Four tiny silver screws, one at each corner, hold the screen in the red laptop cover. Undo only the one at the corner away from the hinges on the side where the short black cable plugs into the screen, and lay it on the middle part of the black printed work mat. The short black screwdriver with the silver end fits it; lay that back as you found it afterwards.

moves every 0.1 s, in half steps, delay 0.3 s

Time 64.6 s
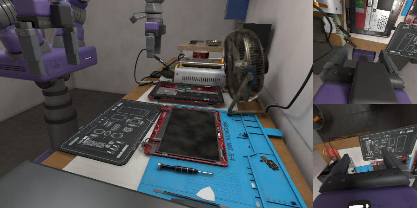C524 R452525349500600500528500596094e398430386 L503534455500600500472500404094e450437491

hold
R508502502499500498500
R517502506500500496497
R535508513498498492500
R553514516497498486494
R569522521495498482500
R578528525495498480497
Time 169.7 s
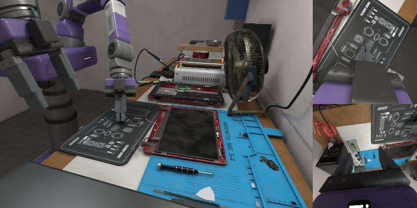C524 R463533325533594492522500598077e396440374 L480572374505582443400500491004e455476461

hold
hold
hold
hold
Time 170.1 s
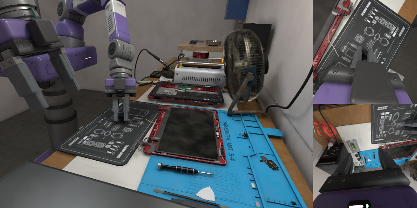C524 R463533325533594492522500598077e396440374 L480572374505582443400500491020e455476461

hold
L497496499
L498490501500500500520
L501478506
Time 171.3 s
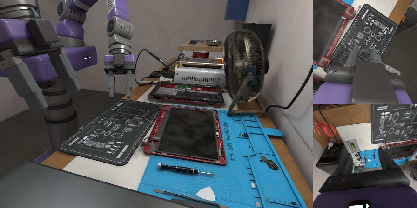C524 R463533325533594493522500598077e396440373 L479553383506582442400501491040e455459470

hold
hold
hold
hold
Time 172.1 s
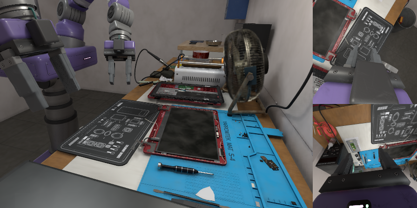C524 R463533325533594492522500598077e396440374 L478545387505582443400500491040e454451475

hold
hold
hold
hold
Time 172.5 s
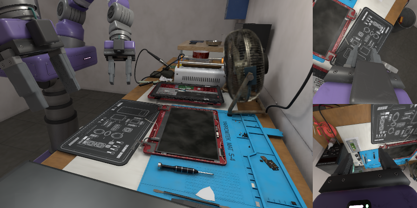C524 R463533325533594492522500598077e396440374 L478545387505582443400500491040e454451475

hold
hold
hold
hold
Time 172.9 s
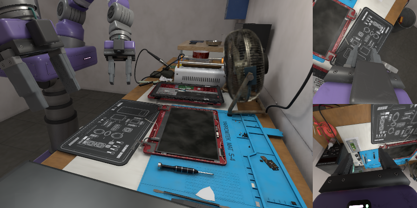C524 R463533325533594492522500598077e396440374 L478545387505582443400500491040e454451475

hold
hold
hold
hold
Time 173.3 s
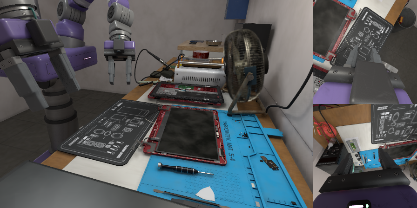C524 R463533325533594492522500598077e396440374 L478545387505582443400500491040e454451475

done
